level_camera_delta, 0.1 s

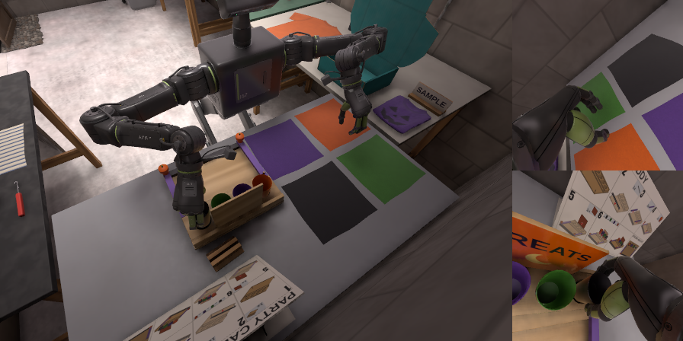R -157 621 271, -11 99 3, 7 4 -100, 54, tips 15 12 124, 23 81 125, 6 81 125, -10 43 56, -22 42 51. L 339 595 598, 0 100 0, -54 0 84, 40, tips 15 -19 125, 24 -74 125, 6 -75 125, -10 -41 66, -22 -39 60. Base. Camera 725, 1 83 56, 100 -1 0

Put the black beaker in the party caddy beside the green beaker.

R500506500500500500485t501509499i500496499m500495499r500500501l500500500 L500500500500500500501t500500500i500500500m500500500r500500500l500500500 B500500500
